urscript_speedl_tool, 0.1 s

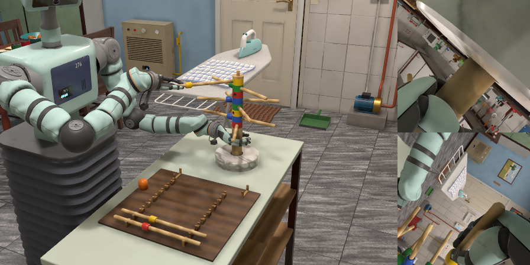R -76 509 1464, 93 30 20, -21 0 98, 3, tips 12 32 104, 18 46 105, 3 49 105. L 166 740 1516, 100 0 0, 0 0 100, 36, tips 13 -15 104, 18 -63 105, 4 -63 105. Base. Camera 1657, -1 42 91, 100 2 0

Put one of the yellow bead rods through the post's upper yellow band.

speedl(in_tool([-0.027, 0.000, 0.100, 0.00, 0.07, -0.02]), a=5) # right
rq_move(255) # right
set_thumb([0.000, 0.000, 0.000]) # right
set_index([0.000, 0.000, 0.000]) # right
set_middle([0.000, 0.000, 0.000]) # right
speedl(in_tool([0.000, 0.000, 0.000, 0.00, 0.00, 0.00]), a=5) # left
rq_move(141) # left
set_thumb([0.000, 0.000, 0.000]) # left
set_index([0.000, 0.000, 0.000]) # left
set_middle([0.000, 0.000, 0.000]) # left
set_base([0.000, 0.000, 0.00])
